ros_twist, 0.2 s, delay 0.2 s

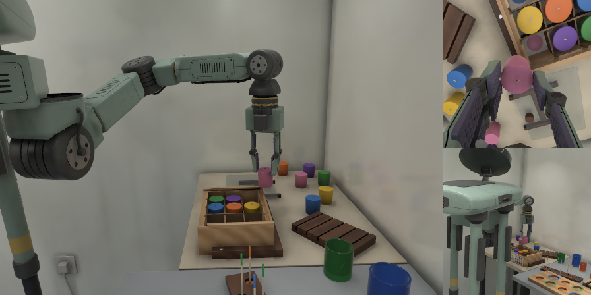R 686 -19 137, 1 0 -100, -71 71 0, 37. Base. Camera 301 -653 386, 37 89 -26, 92 -40 -4

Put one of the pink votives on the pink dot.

twist: {linear: {x: -0.035, y: 0.014, z: -0.021}, angular: {x: 0.01, y: 0.00, z: 0.03}}
gripper: {position: 0.031}
cmd_vel: {linear: {x: 0.000, y: 0.000}, angular: {z: 0.00}}
